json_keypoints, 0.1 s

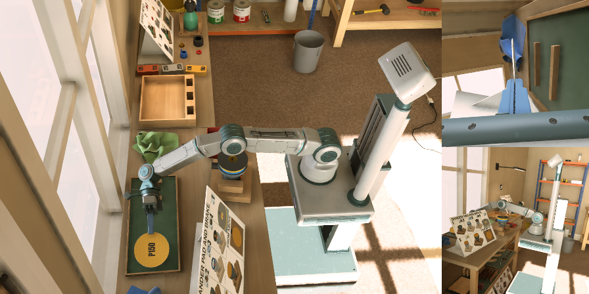R 746 268 91, -2 95 -31, 2 -30 -95, 0. Base. Camera 578 1077 1530, -6 -64 -77, -100 7 2
{"arm": {"points": [749.0, 153.9, 127.5, 745.9, 271.3, 100.5, 746.3, 265.1, 81.3]}, "base": [0.0, 0.0, 0.000]}

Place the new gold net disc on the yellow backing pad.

{"arm": {"points": [749.1, 153.7, 180.3, 746.0, 271.3, 154.4, 746.4, 265.2, 134.9]}}
